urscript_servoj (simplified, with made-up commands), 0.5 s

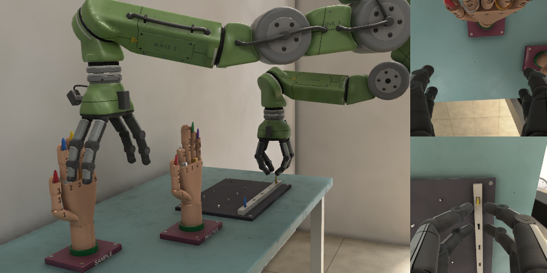R joints -5 -37 59 74 140 118 -39, 381 -171 868, 0 0 -100, -100 -9 0, 14, tips 19 -15 147, 18 15 147, -18 15 147, -18 -15 147. L joints 36 -18 90 31 133 130 -173, 423 448 1008, 0 0 -100, 0 -100 0, 126, tips 18 74 147, 18 -74 147, -18 -74 147, -18 74 147. Torso joints 816. Base. Camera -144 1014 1185, 53 -83 -16, -84 -54 -3
right: servoj([-0.0885, -0.6532, 1.0352, 1.2862, 2.4494, 2.0523, -0.6872])
right: rq_move(227)
right: set_thumb([0.019, -0.015, 0.147])
right: set_index([0.018, 0.015, 0.147])
right: set_middle([-0.018, 0.015, 0.147])
right: set_ring([-0.018, -0.015, 0.147])
left: servoj([0.6318, -0.3120, 1.5742, 0.5379, 2.3224, 2.2683, -3.0222])
left: rq_move(0)
left: set_thumb([0.018, 0.074, 0.147])
left: set_index([0.018, -0.074, 0.147])
left: set_middle([-0.018, -0.074, 0.147])
left: set_ring([-0.018, 0.074, 0.147])
set_torso([0.816])
set_base([0.000, 0.000, 0.0000])

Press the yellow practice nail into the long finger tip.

right: servoj([-0.0943, -0.6176, 0.9703, 1.2630, 2.4917, 1.9739, -0.6401])
set_base([0.000, 0.000, 0.0002])
